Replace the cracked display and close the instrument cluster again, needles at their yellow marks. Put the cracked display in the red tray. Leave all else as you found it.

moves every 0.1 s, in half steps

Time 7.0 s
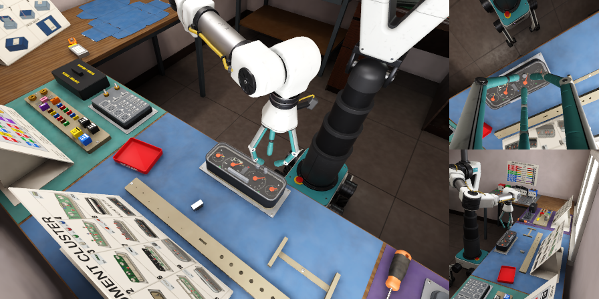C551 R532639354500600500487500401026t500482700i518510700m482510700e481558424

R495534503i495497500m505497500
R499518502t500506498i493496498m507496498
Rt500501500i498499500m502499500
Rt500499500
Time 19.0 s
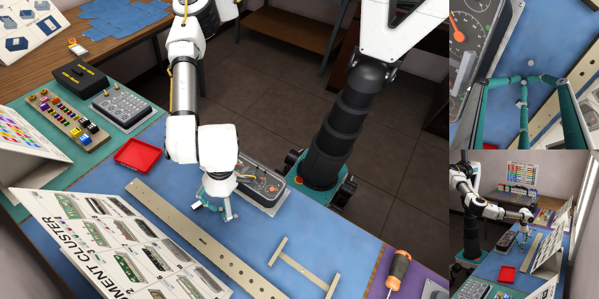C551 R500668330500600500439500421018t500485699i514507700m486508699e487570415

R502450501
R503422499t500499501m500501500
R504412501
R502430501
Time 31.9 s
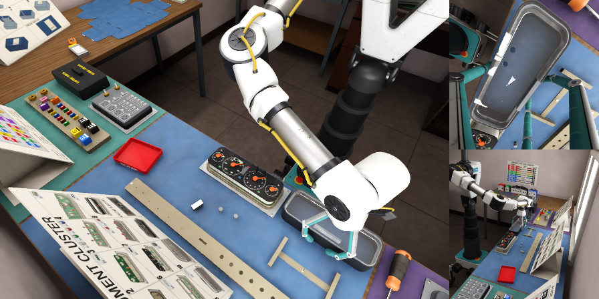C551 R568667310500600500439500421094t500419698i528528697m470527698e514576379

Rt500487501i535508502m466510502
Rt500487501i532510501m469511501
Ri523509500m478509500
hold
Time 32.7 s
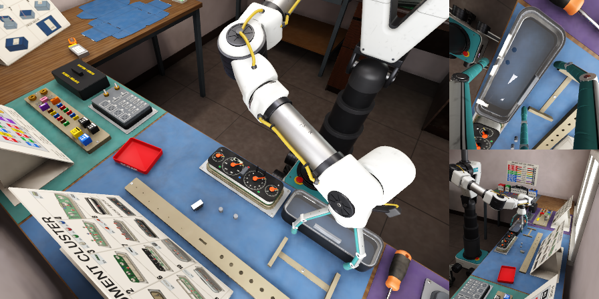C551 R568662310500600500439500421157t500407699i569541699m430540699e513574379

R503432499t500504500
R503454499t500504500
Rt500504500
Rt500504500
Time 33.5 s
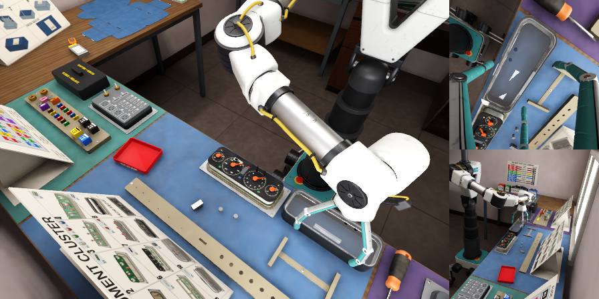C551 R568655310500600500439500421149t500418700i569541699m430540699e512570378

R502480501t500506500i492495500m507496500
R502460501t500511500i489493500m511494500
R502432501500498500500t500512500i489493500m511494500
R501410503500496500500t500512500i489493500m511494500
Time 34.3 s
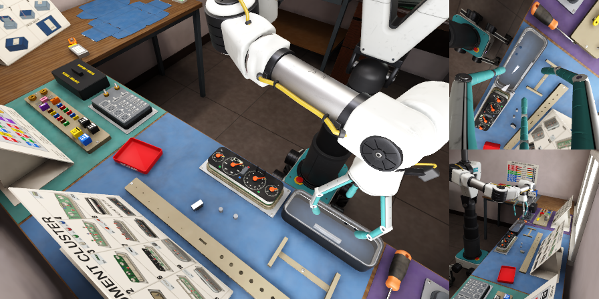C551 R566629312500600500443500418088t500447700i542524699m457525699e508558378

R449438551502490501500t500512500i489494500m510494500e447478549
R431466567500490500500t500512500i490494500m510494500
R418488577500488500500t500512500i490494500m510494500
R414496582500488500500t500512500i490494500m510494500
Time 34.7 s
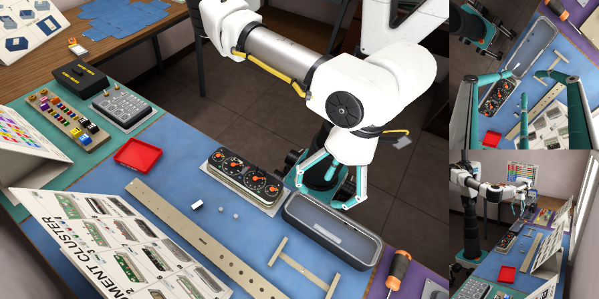C551 R554623323500600499449499414057t500464700i529517699m470518699e498555388

R414498582502488501500t500512500i490494500m510494500
R418502582502488501500t500512500i490494500m510494500
R428520572502490501500t500512500i491495500m510494500
R439542561502490501500t500505499i495497499m505497499
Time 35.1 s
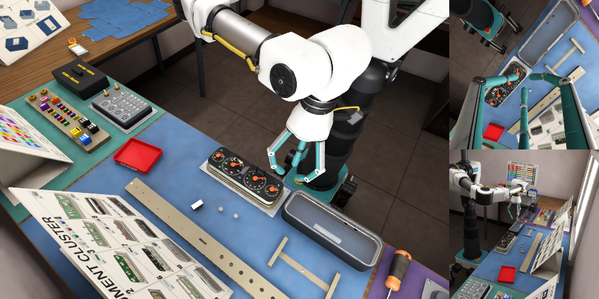C551 R540625336500600499454499411027t500480700i516509699m482510699e487554405

R460574542502490501500t500517494i479488492m521488492
R478596523502490501500t500503500i499499500m502498500
R491610510502492501500t500509498i489494497m511493497
R497610503500494500500t500494503i509506504m492505504
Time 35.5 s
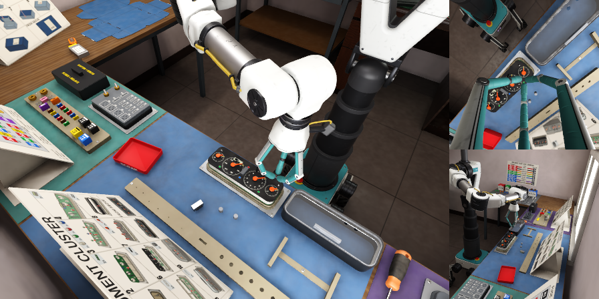C551 R536639340500600500459500409008t500487698i508504697m491505697e485561412

R501598503500494500500
R503580503
R504558501
R502540501
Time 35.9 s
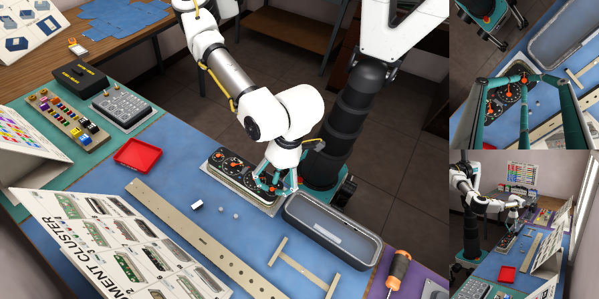C551 R536655340500600501461501408021t500483699i514509699m486509699e487568413

R502522501
hold
hold
R502500501
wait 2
Rt500504500i497498500m504498500
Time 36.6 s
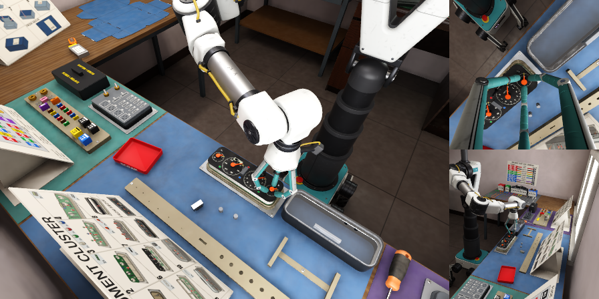C551 R536657340500600500461500408021t500483699i514509699m486508699e487569413

hold
Rt500504500i496498500
Rt500504500i497498500m504498500
Rt500504500i497498500
Rt500499500i496498500m499500500
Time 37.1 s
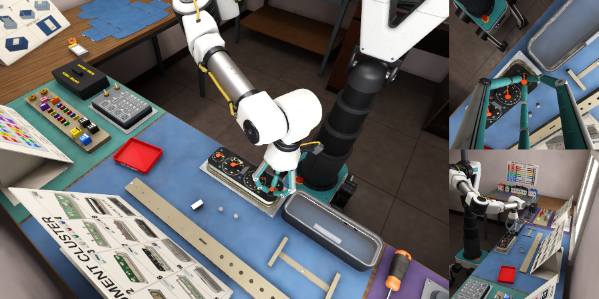C551 R536657340500600500461500408012t500488700i511506699m489507699e487569413

Rt500503499i497498499m503498499
Rt500507498i492495497m509495497
Rt500509497i491495496m511494496
hold
R501492498
R499474496
R484466476
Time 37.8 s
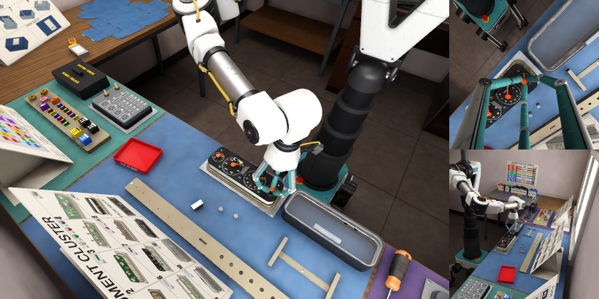C551 R536656340500600500461500408009t500489699i509506699m490506699e487569413

R462468446
R443492422
R429516403
R435542411
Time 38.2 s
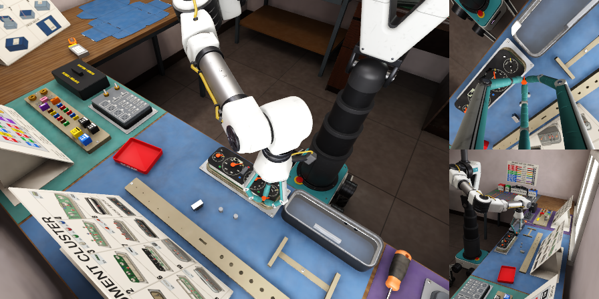C551 R527654329501600501461501408009t500489699i509506699m491507699e489567408

R453568435i492494497m508492497
R473576465
R488566486
R497542495
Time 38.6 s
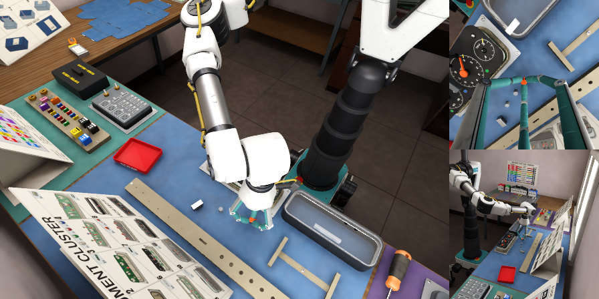C551 R520665321501600501461501408009t500489699i508506699m490506699e493571402

R500522500m510494496
R502508501497500501500
R502500501
hold
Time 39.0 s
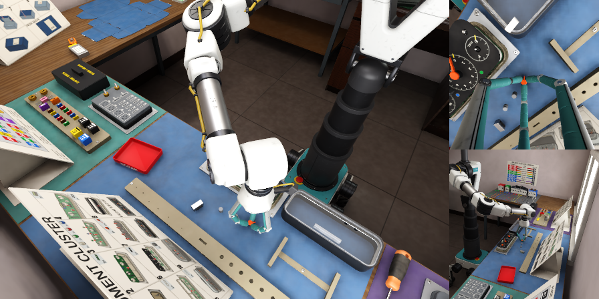C551 R520668320500600500461500408009t500489699i509505699m490506699e493573402

hold
Rt500504499i496497499m505497499
Rt500499500i499500500m500499500
Ri501500500m499500500
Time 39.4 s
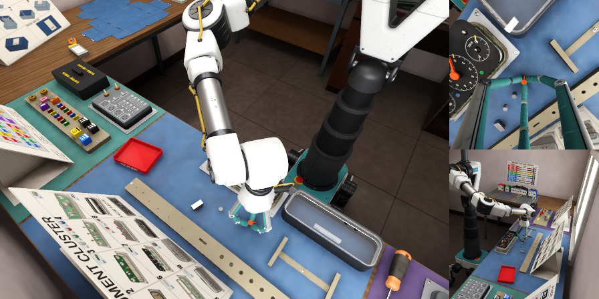C551 R520668320500600500461500408010t500488699i509506699m490506699e493573403

Rt500499500i501501500m498501500
Rt500498500i502501500m498501500
Ri502501500m498501500
Rt500498500i502501500m498501500
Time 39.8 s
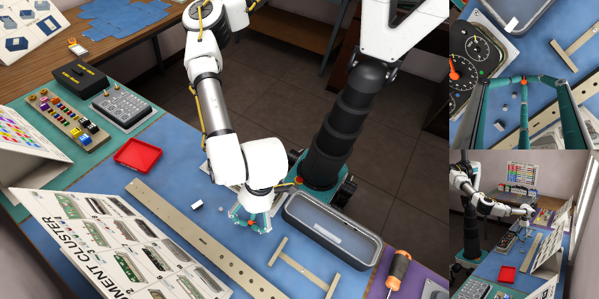C551 R520668320500600500461500408013t500486699i511506699m488507699e493573403

Ri502501500
R502490501t500498500m498501500
R502474501
R502450501500502500500
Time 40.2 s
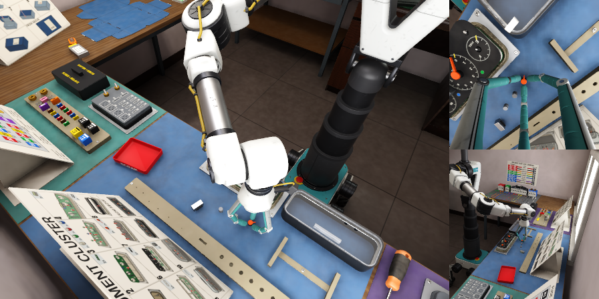C551 R520668321500600500461500408017t500485699i512507699m487508699e493572403

R504424501500504500500i501500500
R505406510500508500500
R507394525500512500500
R511410554500516500500
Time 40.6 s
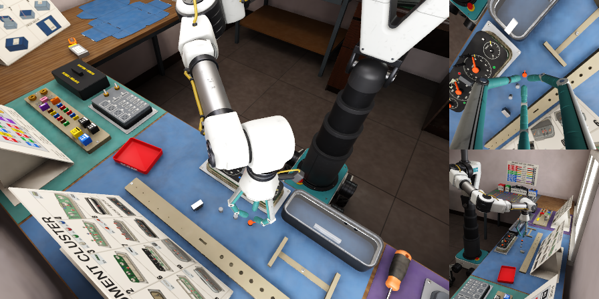C551 R520653322500600499457500410018t500484699i513507699m486508699e490566405

R515442588500518500500
R520480613502518501500
R521504624502516501500
R518526610503514499500
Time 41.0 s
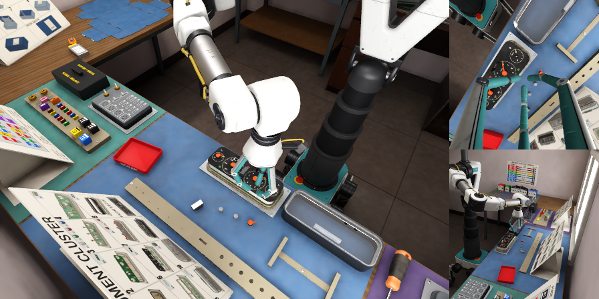C551 R523647338499600499448499414018t500484699i513507699m486508699e484563418

R513544579503510499500
R509552547
R506548521
R504534508500502500500
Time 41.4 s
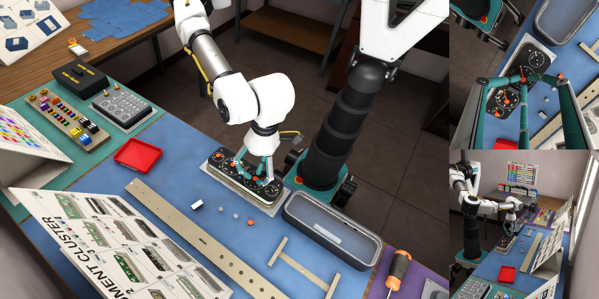C551 R524654349500600500445500417018t500484699i513507699m486508699e482566425

R504518501
hold
Rm500500501
Rt500502499i497498499m503498499
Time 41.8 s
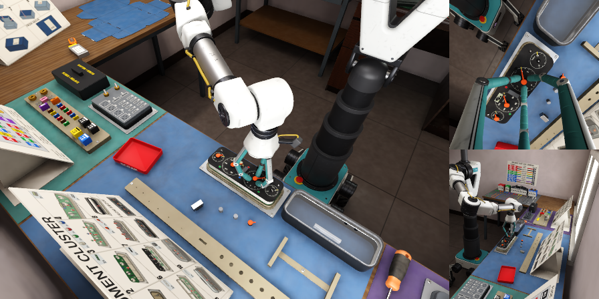C551 R524657349500600500444500417018t500484699i513507699m486508699e483567426

Rt500506498i492495497m508495497
Rt500505499i493496498m507496498
Rt500504499i494497498m506497498
R502496501t500504499i494496498m507497498
R499482496
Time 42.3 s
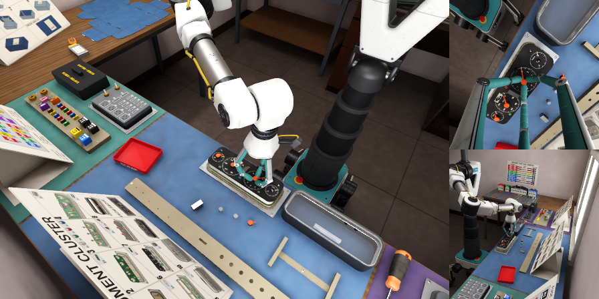C551 R524657349500600500444500417010t500488698i509505698m490506698e483567426

R496468484
R483466453i493497498m506497498
R470474420t500505499i496498499m503498499
R458488391t500503500i496499500m503498500
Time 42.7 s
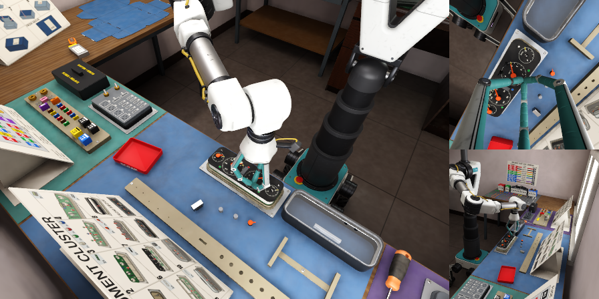C551 R521653340500600500444500417001t500492697i505502697m494503697e483566421

R454496379t500495502i505504503m495503503
R465500410t500499503i501501503m499501503
Rt500501502i499500502m501500502
Rt500504500i496498500
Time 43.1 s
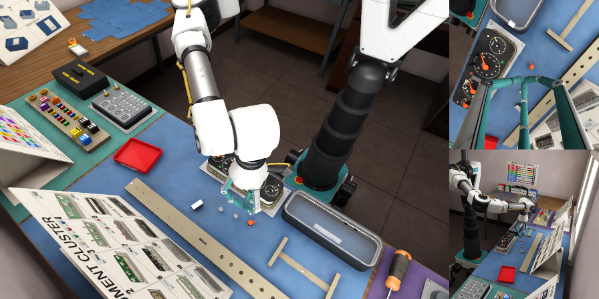C551 R515653327501600500444501417003t500491700i506503700m493504700e487566410

Rt500506500i496497500m505497500
Rt500505500
R503494503500500500500t500496500i504502500m497502500
R507480511t500490499i509505499m492505499
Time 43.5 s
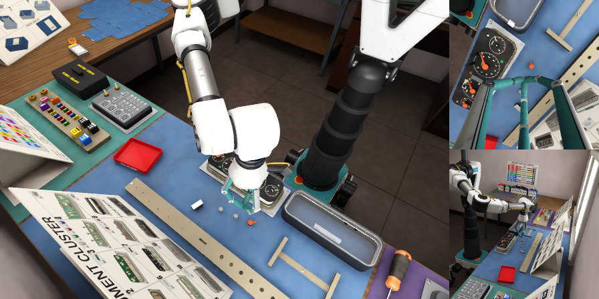C551 R515652327500600500444500417004t500491700i507504700m493504700e487566410

R515468528
R527466556
R537476585
R545490604
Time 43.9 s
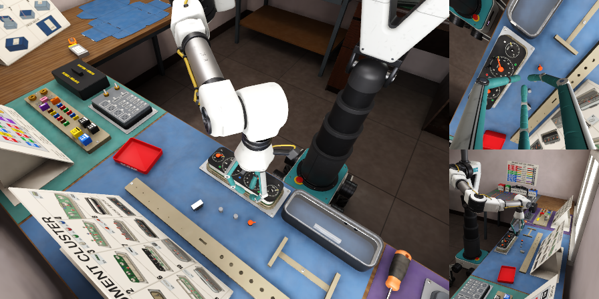C551 R518648334500600500444500417019t500484699i514508700m486508700e484563416

R545506604
R535530578
R522546544
R511548518
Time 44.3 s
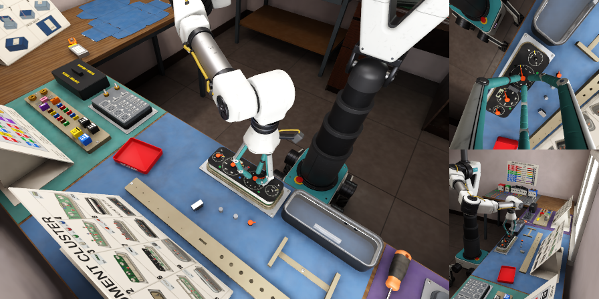C551 R524653349500600500444500417019t500484699i514508700m486508700e482565426

R505538506
hold
R504508501
hold
hold
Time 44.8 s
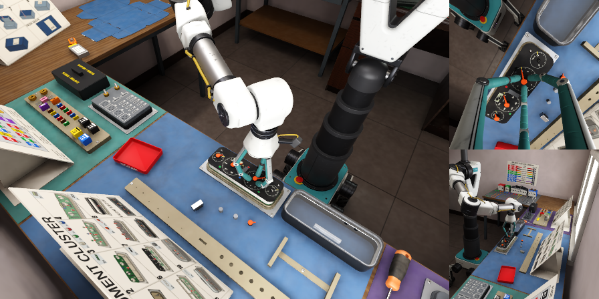C551 R524657349500600500444500417019t500484699i514508699m486508699e483567426

Rt500504500i497498500m503498500
Rt500505500i496498500m504498500
Rt500505500i496498500
Rt500501500i496498500m504498500
Ri496497500m504497500
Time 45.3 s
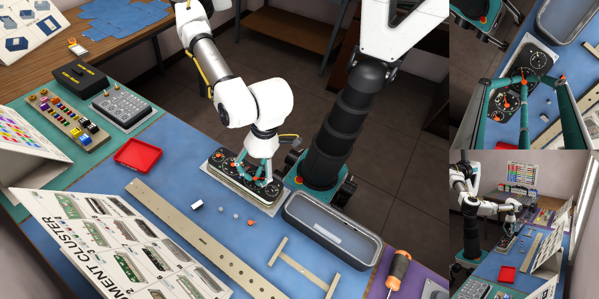C551 R524656349500600500444500417012t500487700i510506700m489506700e483567426

Rt500503499i497498499m503498499
R502502501t500508497i492496496m508496496
Rt500513495i487493494m514493494
R502500501t500513496i485491494m515492494
R502496501499498502500t500512496
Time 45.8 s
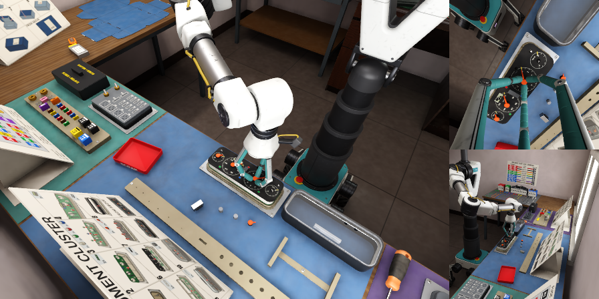C551 R525657349500600500444500417009t500489699i509506699m490506699e483567426

R502492501i486491494
R503488499
R503484499
R503482499
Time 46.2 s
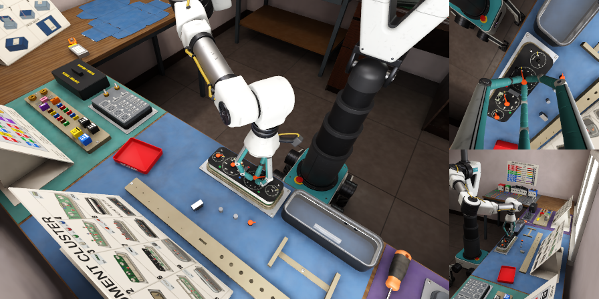C551 R524655349500600500445499417008t500490699i509505699m491506699e483567426

R503484499
hold
Ri485493494m513489494
hold
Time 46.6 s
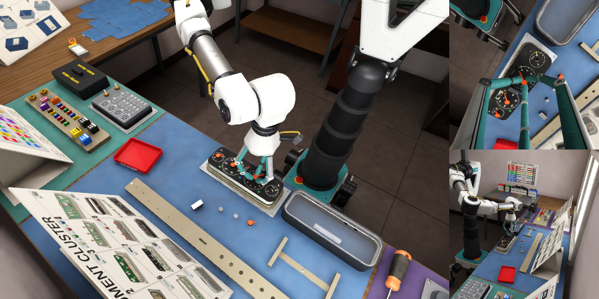C551 R524654349500600500445499417008t500490699i509504699m491507699e482566426

hold
hold
Ri485494494
R501498503
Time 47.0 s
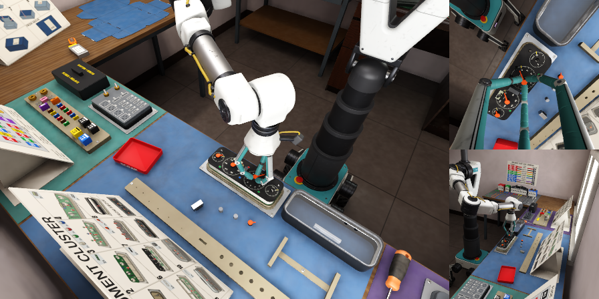C551 R524654349500600500445499417008t500490699i509505699m491506699e482566426

hold
hold
hold
R496490484
R488482465t500510497i487495495m511490495
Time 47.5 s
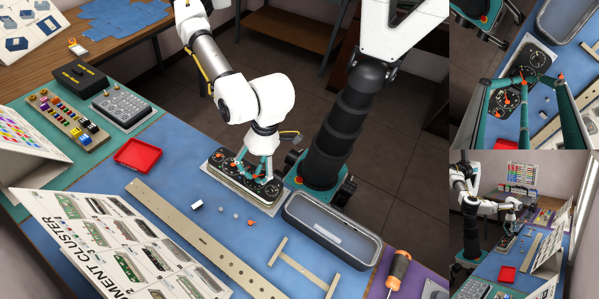C551 R524654349500600500445500417008t500490699i509505699m491506699e482566426

R475480432t500508498i488496496m510491496
R464486407i489496497m509492496
R455494388t500507498i491496497m510493496
R453502381i493496497m510494496
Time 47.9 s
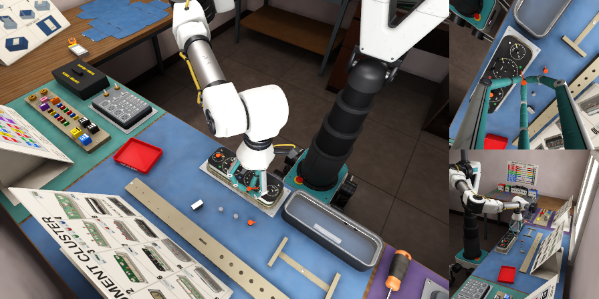C551 R518652335500600500445500417009t500489699i508506699m489505699e485565416

R453522381
R458542391m509494496
R468564419
R480576448499500502500t500506498i493497498
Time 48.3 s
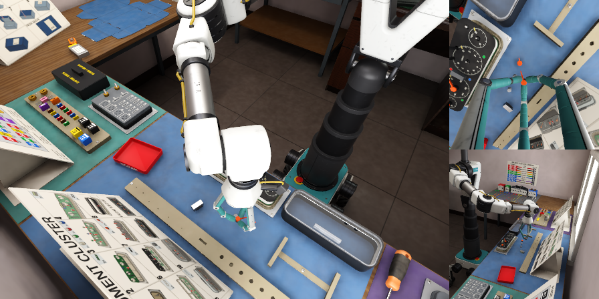C551 R511656318500600501445501417009t500489699i508505699m489506699e492568402

R491568476
R499550491
R501528498
hold
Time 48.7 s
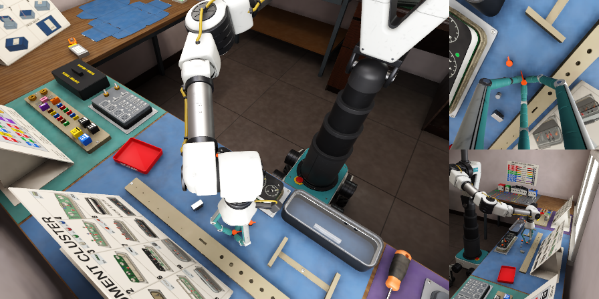C551 R509668313500600501445501417009t500489699i508506699m489506699e496572398

hold
hold
Rt500503499i497498499m504497499
Rt500500501i500500501m500500501
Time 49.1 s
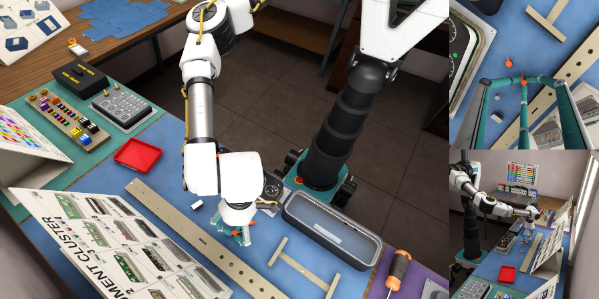C551 R509668313500600500445500417009t500489699i508506699m489506699e496572398

Rt500499500i501501500m499500500
Rt500498500i501501500m499501500
Rt500497499i502501499m498501499
Rt500497500i503502500m497502500
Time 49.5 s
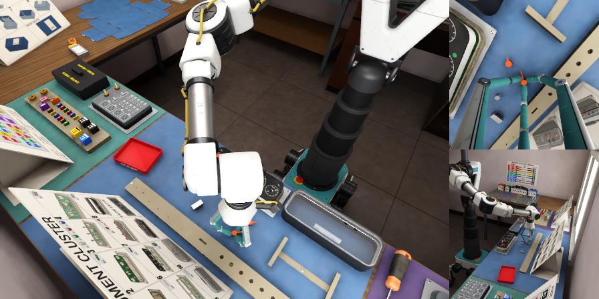C551 R509668313500600500445500417012t500487699i510506699m488507699e496572398

Rt500496500i504502500m496502500
Rt500496501i504502501
R502490501t500496501i503502501m497502501
R502474501i503502501m497501501
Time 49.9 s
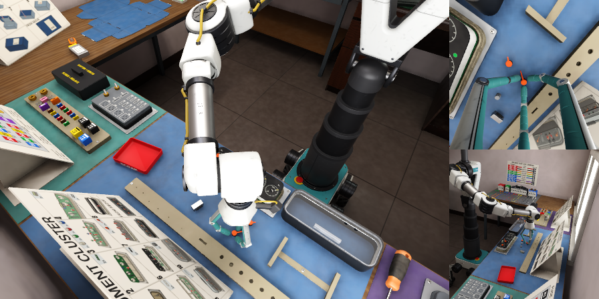C551 R509668313500600500445500417021t500483700i513509699m484509699e496572398

R502446507m500500501
R504418516500496500500t500501500i501500500m502499500
R503404537500494500500
R501404565500490500500
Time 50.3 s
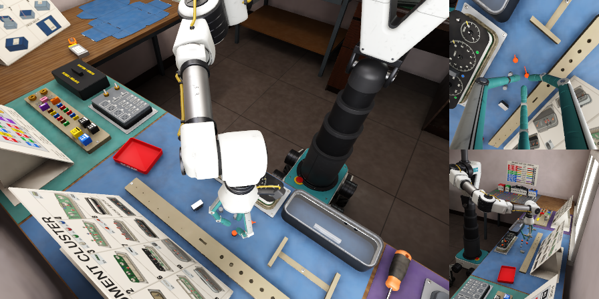C551 R509657315499600500446500416021t500483700i515509700m485508700e492567401

R500422596500488500500
R499446619500486500500
R499470632503486499500
R500484636503486499500
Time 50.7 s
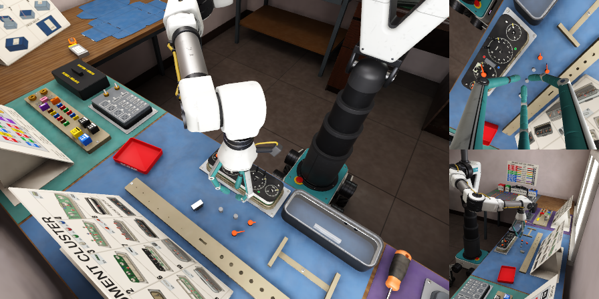C551 R509646336499600499454499411021t500483700i515509700m485508700e483562418

R501494639503486499500
R501500639502488501500
R501518618502490501500
R502544580503492499500
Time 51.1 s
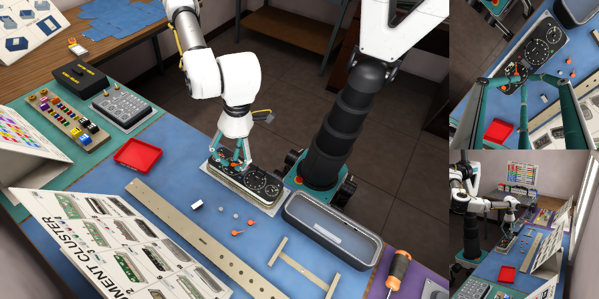C551 R508648358499600499460499408021t500483700i515509700m485508700e479560439

R504558543503494499500
R502556515
R503538505
hold
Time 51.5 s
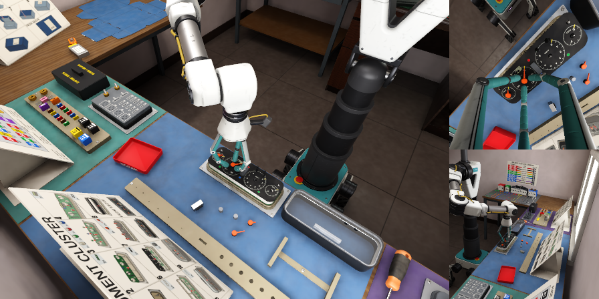C551 R508656362500600500462500408021t500483700i515509700m485508700e479563443

R504506501
Rm500501500
hold
Rt500499500
Rt500503500i498498500m503499500
Rt500505500i496497500m504498500
Rm504498500
